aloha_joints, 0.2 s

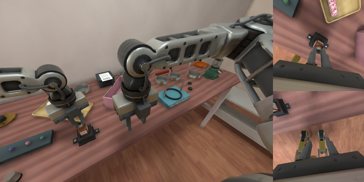R joints 109 35 -95 128 -74 85 -98, 299 -90 173, 0 0 -100, 18 -98 0, 43. L joints 104 33 -108 106 -82 77 -82, 420 111 103, 1 0 -100, 47 -88 1, 16. Torso joints 363. Base. Camera 120 -29 449, 74 -26 -61, -33 -94 0
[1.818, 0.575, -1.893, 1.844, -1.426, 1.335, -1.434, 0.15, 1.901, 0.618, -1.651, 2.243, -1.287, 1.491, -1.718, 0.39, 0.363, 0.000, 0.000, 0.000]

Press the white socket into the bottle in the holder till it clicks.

[1.784, 0.568, -1.913, 1.834, -1.450, 1.308, -1.436, 0.00, 1.900, 0.617, -1.650, 2.234, -1.284, 1.493, -1.725, 0.39, 0.362, 0.000, 0.000, 0.000]
